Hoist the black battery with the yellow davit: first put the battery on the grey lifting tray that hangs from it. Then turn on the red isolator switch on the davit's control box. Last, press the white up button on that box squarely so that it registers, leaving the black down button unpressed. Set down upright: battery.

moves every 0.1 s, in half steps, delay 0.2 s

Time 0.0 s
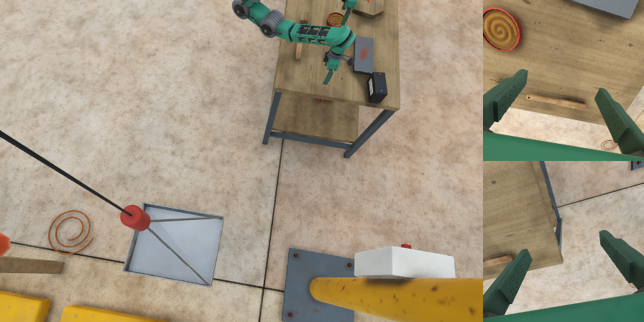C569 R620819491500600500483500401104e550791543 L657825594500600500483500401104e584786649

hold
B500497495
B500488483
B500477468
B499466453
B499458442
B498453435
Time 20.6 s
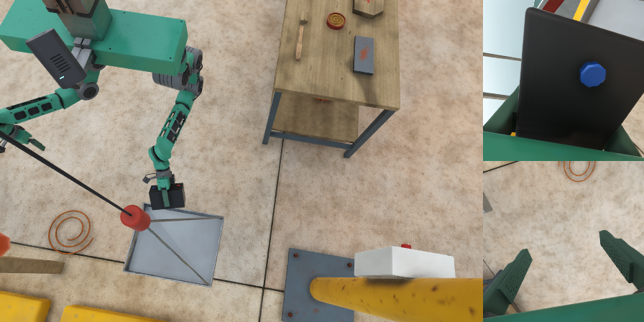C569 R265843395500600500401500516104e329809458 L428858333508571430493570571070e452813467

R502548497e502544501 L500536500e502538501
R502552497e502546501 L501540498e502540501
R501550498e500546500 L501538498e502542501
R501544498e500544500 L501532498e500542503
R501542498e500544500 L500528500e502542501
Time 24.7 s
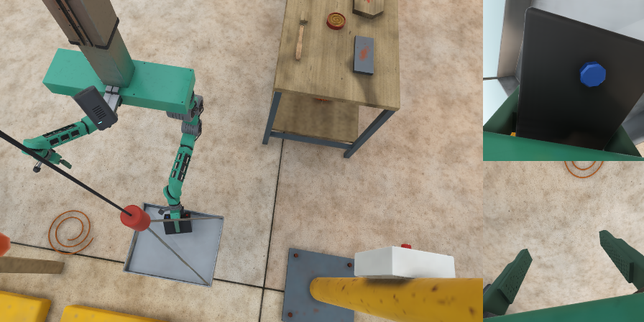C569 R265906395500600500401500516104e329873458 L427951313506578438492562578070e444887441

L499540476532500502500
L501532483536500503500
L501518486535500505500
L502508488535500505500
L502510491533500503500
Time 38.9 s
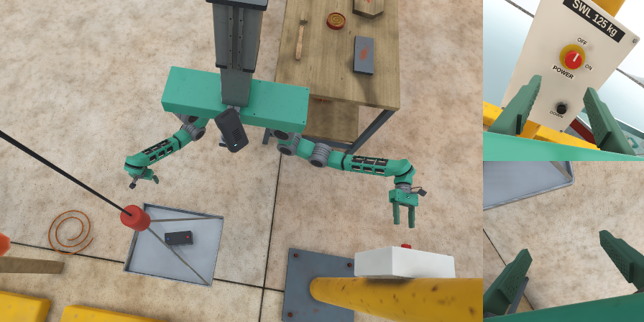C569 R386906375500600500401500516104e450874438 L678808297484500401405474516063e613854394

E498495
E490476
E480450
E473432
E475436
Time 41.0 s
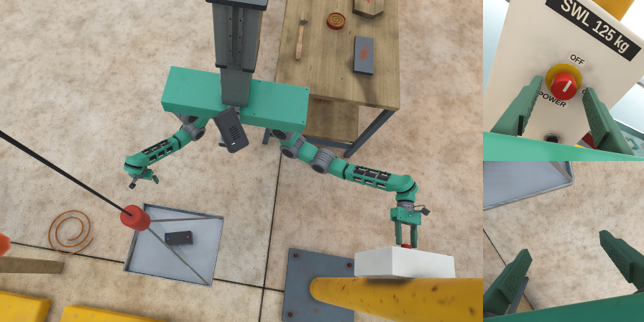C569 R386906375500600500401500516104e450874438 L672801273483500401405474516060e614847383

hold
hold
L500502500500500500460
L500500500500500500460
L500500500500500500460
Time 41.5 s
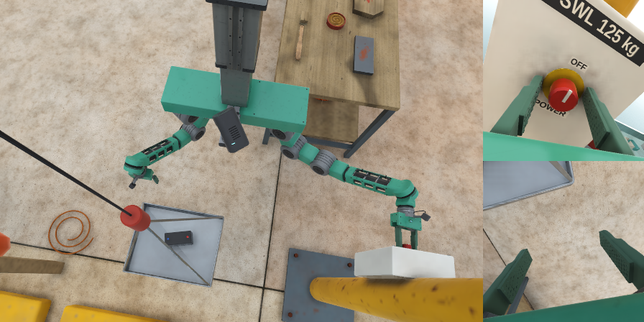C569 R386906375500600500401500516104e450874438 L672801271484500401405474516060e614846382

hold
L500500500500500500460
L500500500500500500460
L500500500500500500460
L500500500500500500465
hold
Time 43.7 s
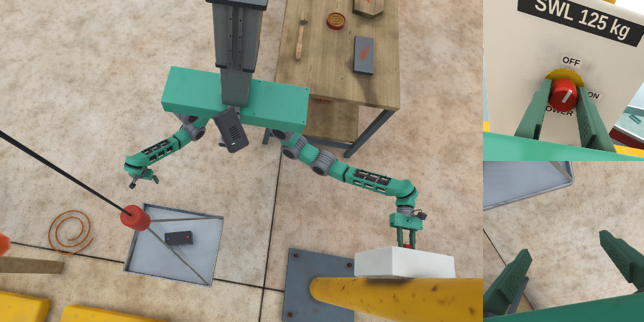C569 R387906375500600500401500516104e450874438 L672801271483500401403518516035e615848381

L500500500482500391500
L501500498484498396500
L503500499486498415500
L503498499491500438500
L503498499495500466500
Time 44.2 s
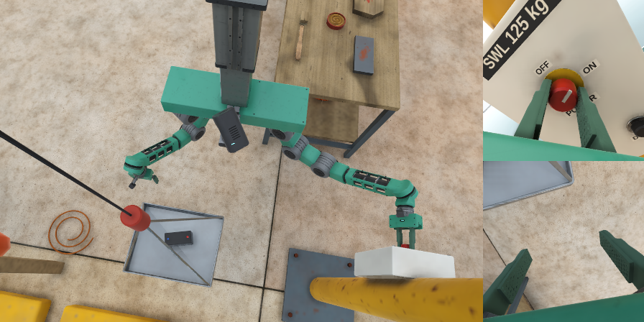C569 R386906375500600500401500516104e450874438 L671801271483500401465593506035e616851380

L503498499498500487500
hold
hold
L503498499499500497522
hold
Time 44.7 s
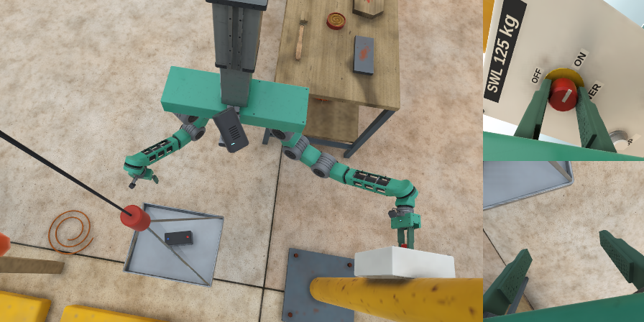C569 R386906375500600500401500516104e450874438 L671801271483500401479598504035e616851380

hold
hold
hold
hold
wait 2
L499500502
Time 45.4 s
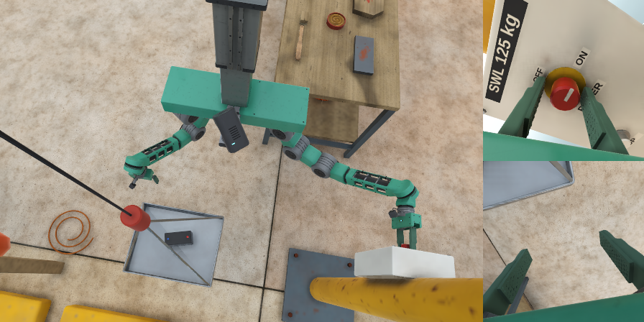C569 R387906375500600500401500516104e450874438 L672801271483500401480598503057e616851380

L501500517
L506500536
L511502556
L514508562500500500460
L521534546500500500460
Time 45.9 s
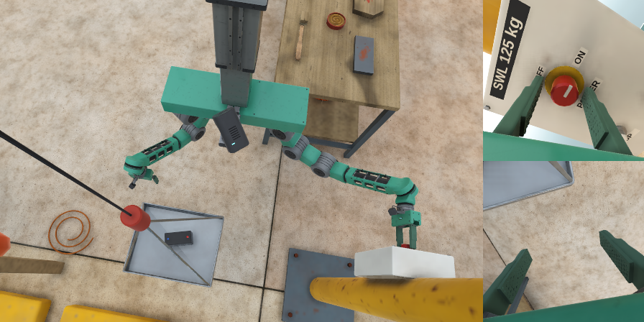C569 R386906375500600500401500516104e450874438 L672801276483500401480598503057e616853383

L529566522500500500460
L531588503
L531592491
L532596486500500500460
L532594486500500500460
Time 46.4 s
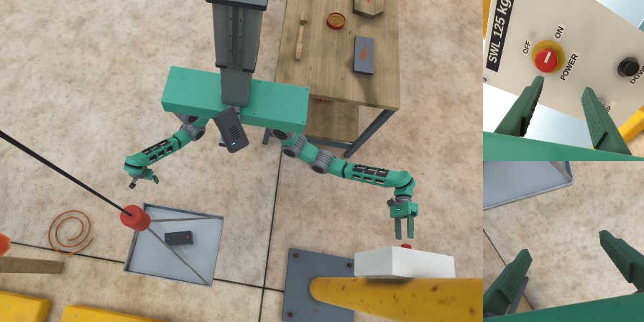C569 R386906375500600500401500516104e450874438 L679816284484500401480598503050e616860388

L526578488500500500463
L520556491
L510528495
L503508499
hold
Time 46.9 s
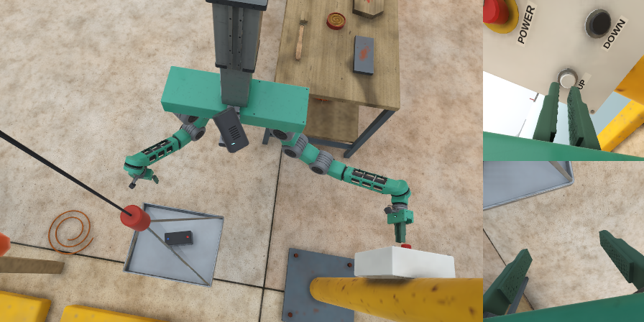C569 R387906375500600500401500516104e450874438 L686836281483500401480598503001e617862387

hold
L498500485
L495500469502500501500
L493500454
L493500446
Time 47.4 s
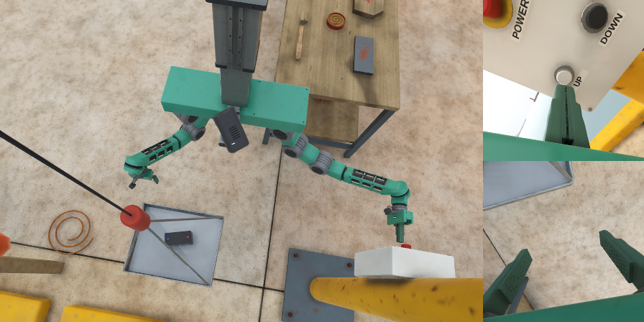C569 R386906375500600500401500516104e450874438 L685836279483500401480598503000e617861386

L492502455
L496500472
L497500482
L496500484
L497500486
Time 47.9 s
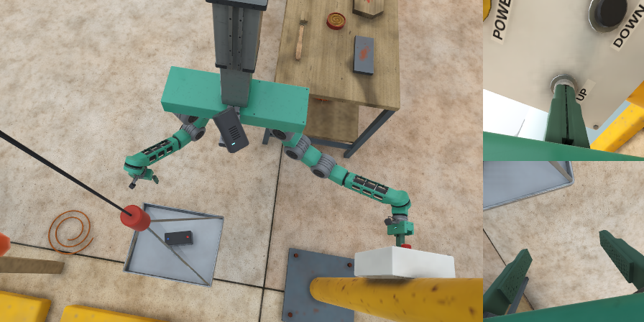C569 R386906375500600500401500516104e450874438 L684836269483500401480598504000e617858381

hold
hold
hold
hold
hold
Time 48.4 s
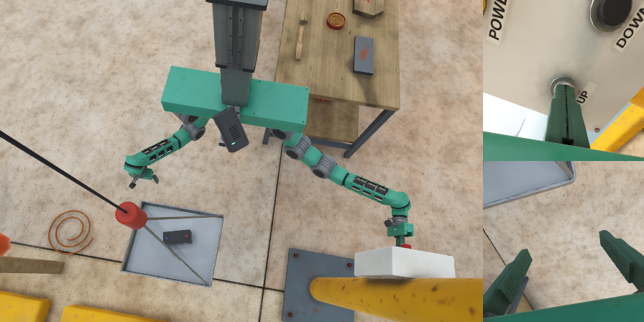C569 R387906376500600500401500516104e450874438 L684836268483500401480598504000e617858381

hold
hold
hold
hold
hold
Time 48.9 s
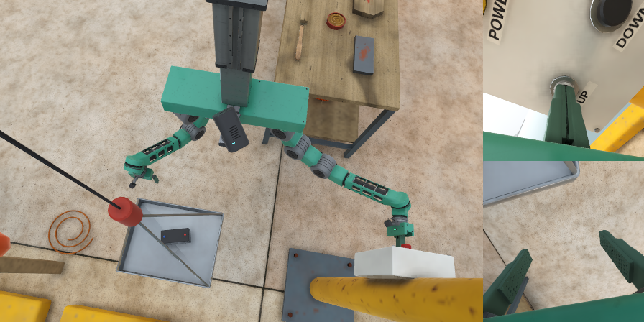C569 R387906376500600500401500516104e450874438 L684836268483500401480598504000e617858381

hold
hold
L500500507
L503500525499500502540
L508500552500500500540
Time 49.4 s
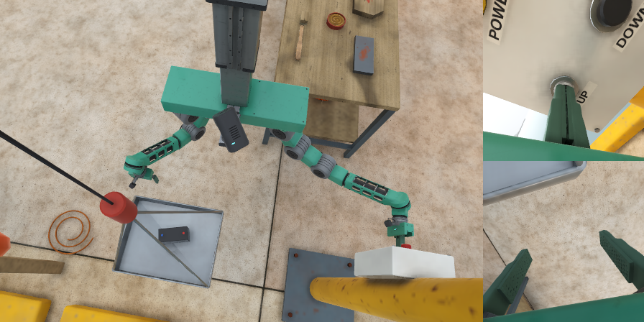C569 R387906375500600500401500516104e450874438 L684836269483500401480598504000e617858381

L513500571500500500540
Re500502500 L516500589500500500540e494516541
L516500594500500500540
L513500578500500500540
L510502557500502500540
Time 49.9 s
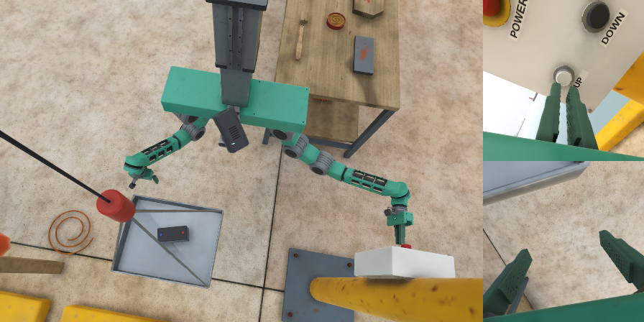C569 R387906375500600500401500516104e450874438 L687836285484500401479598504020e616863390

L504498528500502500540
L502498508500500500540
L500500500500500500540
L498500499500500500540
L500500500500500500535
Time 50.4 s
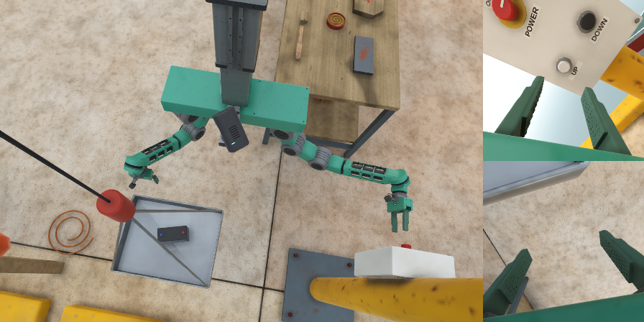C569 R387906375500600500401500516104e450874438 L688836295484500401479598504064e616864394

hold
hold
hold
hold
hold
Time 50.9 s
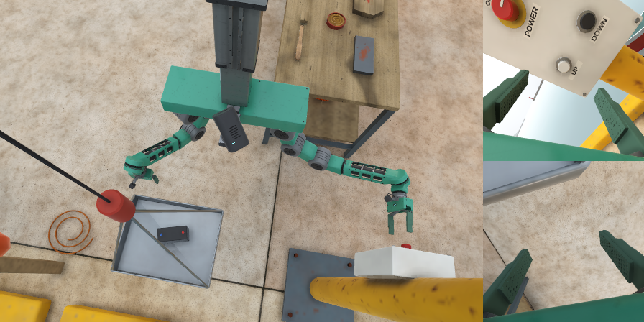C569 R387906375500600500401500516104e450874438 L688836295484500401479598504104e616864394

hold
hold
hold
hold
hold
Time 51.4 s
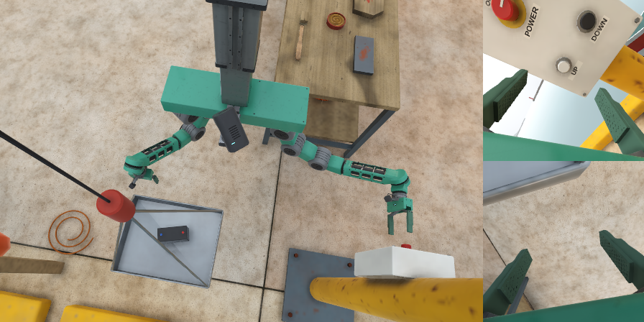C569 R387906375500600500401500516104e450874438 L688836295484500401479598504104e616864394

hold
hold
hold
hold
hold
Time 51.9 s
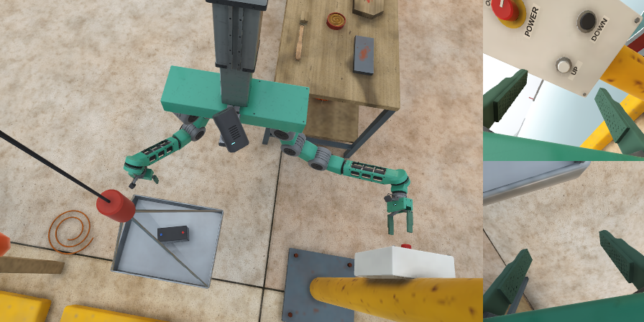C569 R387906375500600500401500516104e450874438 L688836295484500401479598504104e616864394

done
